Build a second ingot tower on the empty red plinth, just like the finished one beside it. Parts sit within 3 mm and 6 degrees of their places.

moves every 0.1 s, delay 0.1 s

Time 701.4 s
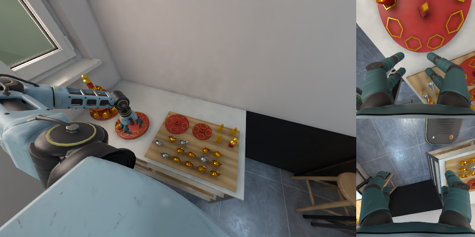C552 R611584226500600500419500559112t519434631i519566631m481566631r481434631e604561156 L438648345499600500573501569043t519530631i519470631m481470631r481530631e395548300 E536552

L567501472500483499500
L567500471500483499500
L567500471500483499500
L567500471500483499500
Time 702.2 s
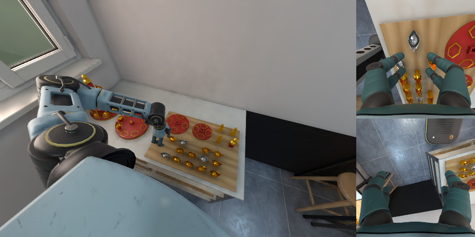C552 R611585226500600501419500559112t519434631i519566631m481566631r481434631e604561156 L482648327500600500542500591043t519530631i519470631m481470631r481530631e412562321 E536552

L553510476499486499500
L539514483500489499500
L526516488500492499500
L513514493
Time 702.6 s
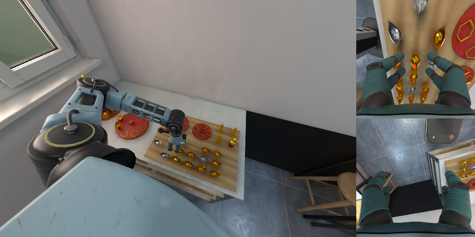C552 R611585226500600501419500559112t519434631i519566631m481566631r481434631e604561156 L499651319499600500527500596043t519530631i519470631m481470631r481530631e428570329 E536552

L505510497
L501506499
hold
hold
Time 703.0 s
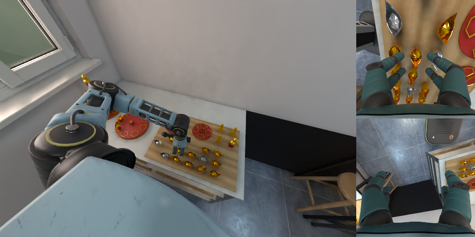C552 R611584226500600501419500559112t519434631i519566631m481566631r481434631e604561156 L503655318500600500523500597043t519530631i519470631m481470631r481530631e433573330 E536552

hold
hold
L499510500t500489500i500512500m500511500r500489500
L498520500
L498527500t500489500i500512500m500511500r500488500
